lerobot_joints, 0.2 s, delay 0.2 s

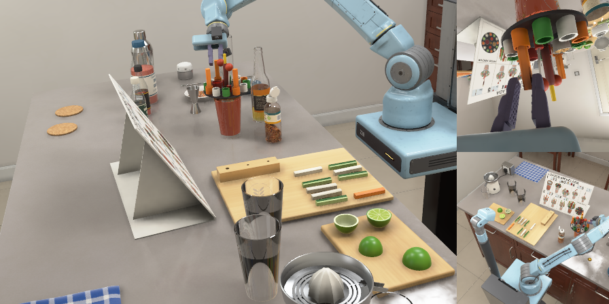R joints 53 44 42 78 -3 86 -127, 608 -155 222, 19 73 -65, -96 26 1, 17. Torso joints 576. Base. Camera 930 1490 714, -18 -89 -43, -97 23 -8
{"j1.pos": 53.0, "j2.pos": 44.3, "j3.pos": 41.5, "j4.pos": 77.6, "j5.pos": -2.6, "j6.pos": 86.0, "j7.pos": -126.9, "grip.pos": 24, "t1.pos": 576.4, "forward.pos": 0.0, "left.pos": 0.0, "turn_left.pos": 0.0}

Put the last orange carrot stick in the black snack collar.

{"j1.pos": 53.2, "j2.pos": 44.0, "j3.pos": 41.6, "j4.pos": 78.2, "j5.pos": -2.4, "j6.pos": 85.7, "j7.pos": -127.0, "grip.pos": 24, "t1.pos": 576.4, "forward.pos": 0.0, "left.pos": -0.1, "turn_left.pos": 0.0}
